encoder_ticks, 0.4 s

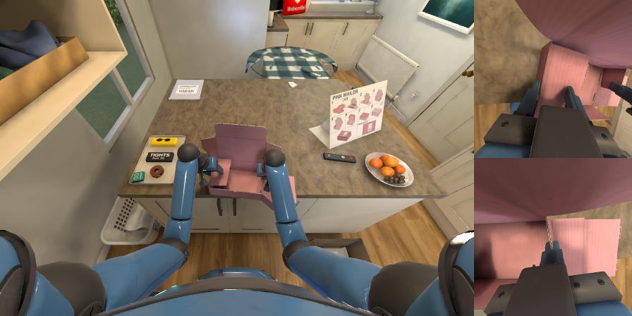R joints -12 13 106 -3 -103 10, 545 -133 968, 28 0 -96, 1 -100 0, 2. L joints -7 14 111 16 -105 12, 543 101 1009, 27 -30 -91, -8 -95 29, 52. Torso joints 743. Base. Head 0 52. Camera 105 0 1663, 62 0 -78, 0 -100 0
1916,2192,3256,2012,876,2160,2,1970,2205,3307,2228,849,2180,52,743,0,0,2048,2048,2634

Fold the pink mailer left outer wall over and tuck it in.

1916,2196,3246,2015,876,2153,0,1921,2147,3300,2130,963,2180,31,743,0,0,2048,2048,2634
